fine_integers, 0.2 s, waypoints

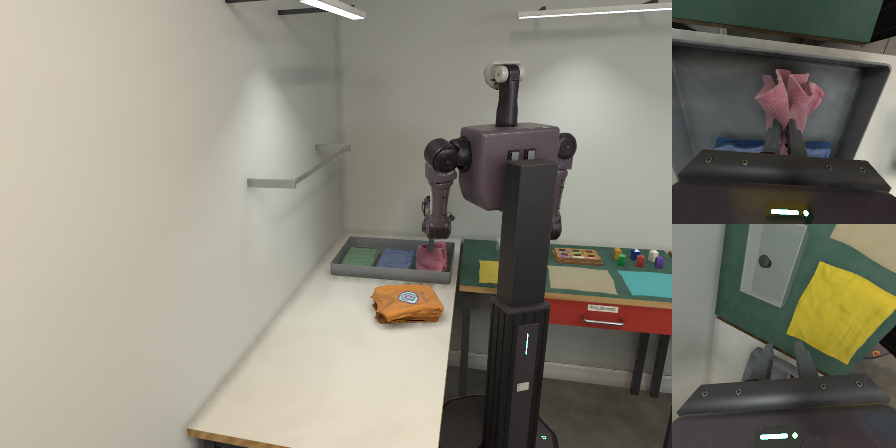R 431 -255 1066, 26 0 -97, -97 0 -26, 30. L 490 67 908, -3 1 -100, -88 47 3, 9. Base. Camera -1464 942 1713, 93 -20 -31, -23 -97 -4
43107,-25507,106579,-20863,20806,-2773,2990,48996,6715,90764,16033,-26772,-425,877,0,0,0

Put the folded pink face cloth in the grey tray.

43103,-25494,106578,-20869,20811,-2768,2990,50022,6121,89786,16010,-26741,-633,520,0,6,-1
